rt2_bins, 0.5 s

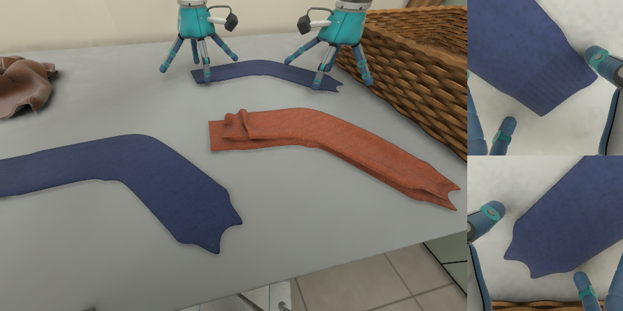R 592 -146 22, 0 -1 -100, 90 -43 0, 96, tips 0 -55 123, 96 0 108, 0 54 123, -96 0 109. L 591 164 20, 0 1 -100, -86 -50 0, 95, tips 0 54 123, 96 0 109, 0 -54 123, -96 0 109. Base. Head 9 52. Camera 152 11 223, 61 9 -78, 15 -99 0

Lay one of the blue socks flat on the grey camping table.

0 130 126 120 128 128 128 60 128 128 128 128 128 128 128 129 128 128 128 128 128 128 122 128 128 128 62 128 128 128 128 128 128 128 128 128 128 128 128 128 128 128 128 128
